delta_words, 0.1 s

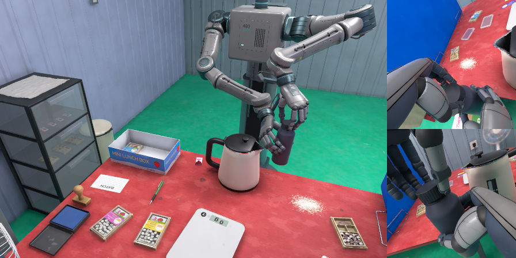R 329 580 826, 62 47 -63, -69 -5 -72, 50, tips 15 14 123, 21 80 123, 4 78 123, -12 80 119, -28 78 107. L 325 494 831, 0 100 0, -39 0 92, 35, tips 16 -21 122, 23 -70 123, 4 -72 124, -12 -64 119, -28 -65 108. Camera 677, -1 52 85, 100 2 0

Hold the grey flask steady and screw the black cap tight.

R left 1 up 1 away 1 tipaway 0 close 15t505547479i500479498m501484496r500492499l500500500 L up 2 near 1 cw 18 close 15t504456478i497529491m500519494r500500500l500500500
